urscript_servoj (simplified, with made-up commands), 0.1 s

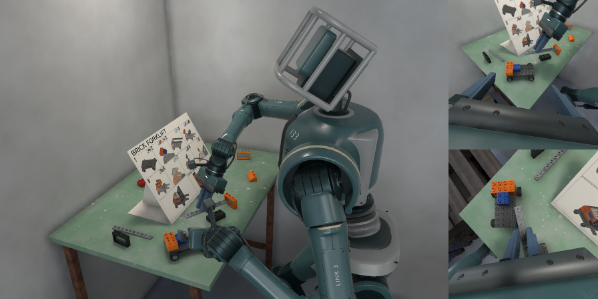R joints 83 32 -100 117 -118 60 42, 420 -15 101, 28 34 -90, 76 -65 -1, 15. L joints -22 34 24 142 -98 71 -48, 336 206 172, 51 -70 -49, -85 -48 -20, 110. Torso joints 318. Base. Camera 40 964 802, 26 -87 -43, -96 -28 -3
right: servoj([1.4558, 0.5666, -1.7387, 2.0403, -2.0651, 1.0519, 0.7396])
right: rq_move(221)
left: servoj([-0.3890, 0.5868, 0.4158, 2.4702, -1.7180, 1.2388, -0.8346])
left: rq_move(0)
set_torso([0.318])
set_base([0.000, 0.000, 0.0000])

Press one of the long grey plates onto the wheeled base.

right: servoj([1.4313, 0.3752, -1.7137, 1.9862, -2.1478, 1.1639, 0.9816])
right: rq_move(255)
left: servoj([-0.3888, 0.5866, 0.4164, 2.4704, -1.7168, 1.2391, -0.8344])
set_base([0.000, 0.000, 0.0001])
